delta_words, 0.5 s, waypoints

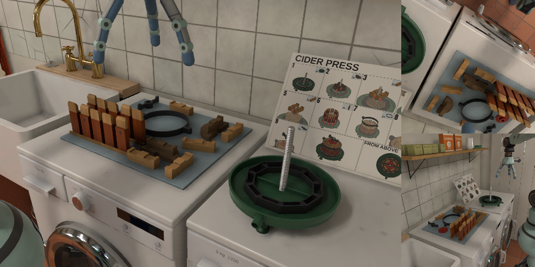R -87 143 575, 0 100 0, -85 0 53, 142, tips 0 -82 147, 71 41 147, -71 41 147. Base. Camera 523, 1 46 89, 100 -1 0

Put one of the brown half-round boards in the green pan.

R left 1 tipaway 0 B509480492
